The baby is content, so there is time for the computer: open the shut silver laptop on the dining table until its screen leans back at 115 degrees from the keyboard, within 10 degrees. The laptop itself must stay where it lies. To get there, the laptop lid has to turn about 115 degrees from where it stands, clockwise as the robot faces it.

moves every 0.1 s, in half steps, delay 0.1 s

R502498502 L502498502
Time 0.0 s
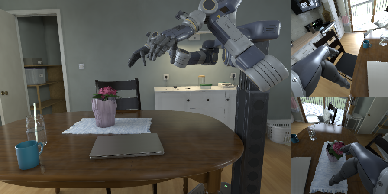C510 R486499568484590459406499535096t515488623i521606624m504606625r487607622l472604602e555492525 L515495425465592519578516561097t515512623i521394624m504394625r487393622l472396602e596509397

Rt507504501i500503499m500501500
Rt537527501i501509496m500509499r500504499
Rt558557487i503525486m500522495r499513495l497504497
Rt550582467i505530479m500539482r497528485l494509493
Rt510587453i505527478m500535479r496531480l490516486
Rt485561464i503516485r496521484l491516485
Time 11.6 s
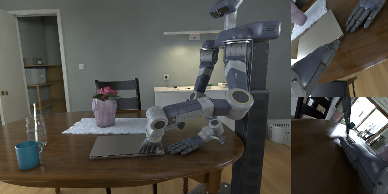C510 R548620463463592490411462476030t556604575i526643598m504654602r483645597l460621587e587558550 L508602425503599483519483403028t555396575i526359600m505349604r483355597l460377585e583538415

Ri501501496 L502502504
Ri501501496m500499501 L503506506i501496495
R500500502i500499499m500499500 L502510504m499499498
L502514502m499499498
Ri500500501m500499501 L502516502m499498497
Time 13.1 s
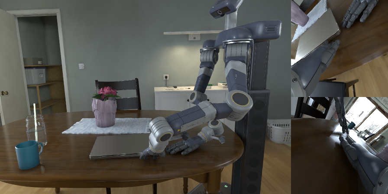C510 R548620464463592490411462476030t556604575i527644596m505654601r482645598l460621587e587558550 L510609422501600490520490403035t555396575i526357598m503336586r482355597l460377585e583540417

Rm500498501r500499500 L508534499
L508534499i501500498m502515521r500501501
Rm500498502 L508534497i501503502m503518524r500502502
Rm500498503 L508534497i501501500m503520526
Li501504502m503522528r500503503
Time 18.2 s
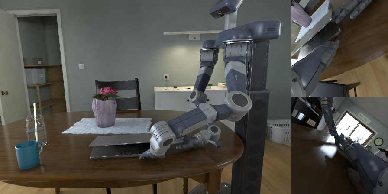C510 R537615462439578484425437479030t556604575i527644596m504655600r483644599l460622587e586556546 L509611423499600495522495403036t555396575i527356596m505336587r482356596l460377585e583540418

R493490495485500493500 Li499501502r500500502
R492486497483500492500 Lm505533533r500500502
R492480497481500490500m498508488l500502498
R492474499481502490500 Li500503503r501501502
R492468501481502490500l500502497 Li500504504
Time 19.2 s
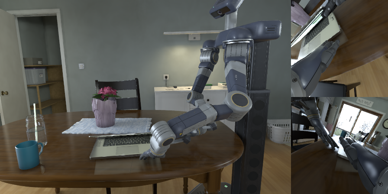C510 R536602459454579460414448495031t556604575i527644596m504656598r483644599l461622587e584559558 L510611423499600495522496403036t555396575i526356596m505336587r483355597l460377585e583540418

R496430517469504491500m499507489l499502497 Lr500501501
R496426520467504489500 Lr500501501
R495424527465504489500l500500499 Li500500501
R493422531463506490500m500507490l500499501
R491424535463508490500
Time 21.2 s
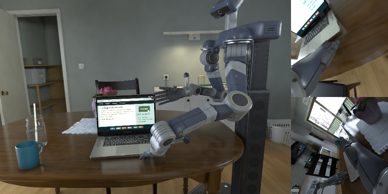C510 R532542506463497407409519536030t556604575i527644596m504654602r482645598l460623585e638561583 L510611423499600495522495402036t555396575i527356597m504336587r482355597l460377585e583540418

R488502580469504495500m504506491r500502498 Li500506506r501500501
R489506569476504496500m503505492 Li500501501
R490508561480504498500r500502497 Li501500500m506532532
R491510549484504498500m502507491 Li501500499
R492510539488504499500m502507491r500499501 Li501500499r500503502
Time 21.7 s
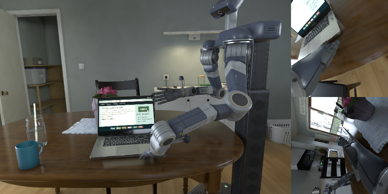C510 R530540523463474411410532528030t556604575i527644596m505654600r482646596l460623585e638557601 L510610423499600495522496402035t555396575i526358598m504337588r483355598l460377585e583540418

R492506525494504499500 Li500501499
Rm501503495 Li500501498r499501500
Rm501503496 Lr499499498
Rm501503496 Li501501498m506533533r499498498
R497504506 L508530499i501499497m506533533
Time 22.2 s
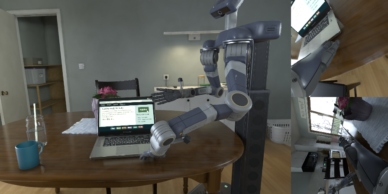C510 R530541527462469413410534527031t556604575i527644596m505656599r483645597l460623585e638555605 L510611423499600495522495402035t555396575i527357597m504337587r482356598l460377585e583540418

R502500496m501501498 L504514504i501496495
R510492483m501501499 L501494508i500499500m506533533r500501501
R526486475m500498503 L499470512477506490500i500498500m505531530
R541484472m499497505 L499450508483504492500i499500502m504531527
R556486472m499496504 L502434484498502496500i499502503m502518515e500472478
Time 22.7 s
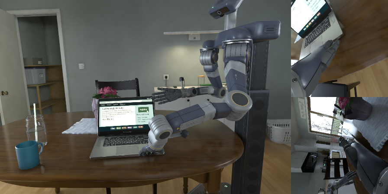C510 R532539524461469413410535528032t556604575i527644596m506657597r483645597l460623585e642556599 L509605425500600492520492402030t555396575i528355594m507350605r482355597l460377585e583540417

R564486480 L504418463516502502500m496490493
R563488486m499499501 L507430449523502506500m495481486
R555492490 L507450445520500504500i500500501m496483486
R542496494 L505468451514500503500m498490491
R530496497 L505480465508500501500m500495494
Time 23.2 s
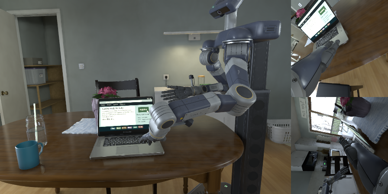C510 R547536518460469413411535529030t556604575i527644596m504654602r483645597l460623585e657548594 L510588415499600505519505402028t555396575i527357596m505352608r482355597l460377585e582532412

R518498500 L504490481m500498497
hold
hold
hold
hold
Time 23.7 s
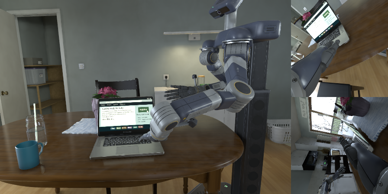C510 R551535518461469413410535528030t556604575i527644596m504654602r483645597l460623585e660545595 L510586410498600509519509402030t555396575i527356597m504347602r482356597l460377585e580529411

hold
R502502502
L502500502
hold
R502500504
hold
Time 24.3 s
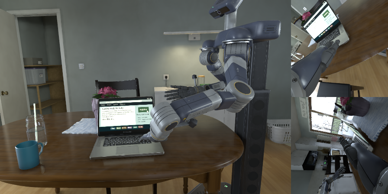C510 R551536518461469413410535528030t556604575i527644596m504654602r483645597l460623585e660545595 L510586410499600509519509402030t555396575i527356597m504347602r482356597l460377585e580529411

hold
hold
hold
hold
hold
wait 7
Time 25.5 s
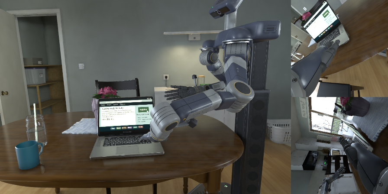C510 R551536518461469413410535528030t556604575i527644596m504654602r483645597l460623585e660545595 L510586410499600509519509402030t555396575i527356597m504347602r482356597l460377585e580529411

hold
hold
hold
hold
hold
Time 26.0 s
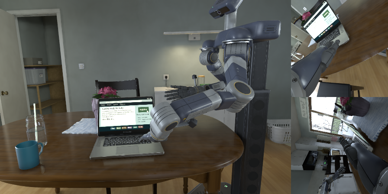C510 R551536518461469413410535528030t556604575i527644596m504654602r483645597l460623585e660545595 L510586410499600509519509402030t555396575i527356597m504347602r482356597l460377585e580529411

done
